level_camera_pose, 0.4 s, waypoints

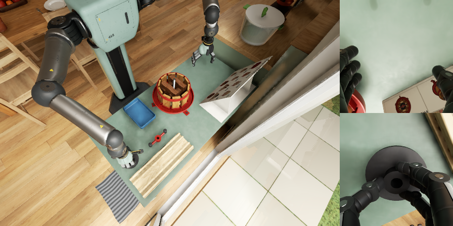R -212 895 163, 1 100 -1, 24 -1 -97, 32, tips 0 -25 145, 23 9 146, 0 25 146, -23 10 146. L 236 778 787, 0 100 0, 100 0 7, 108, tips 0 64 145, 23 -62 146, 0 -62 147, -23 -62 147. Base. Camera 912, 2 89 45, 100 -2 0
R447724291501600499524499403032t500500500i500500500m500500500r500500500 L559695447500600500600500507108t500500500i500500500m500500500r500500500 B500500500

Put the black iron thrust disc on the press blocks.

R448718292500600500526499403017t500520493i500490495m500487496r500494497
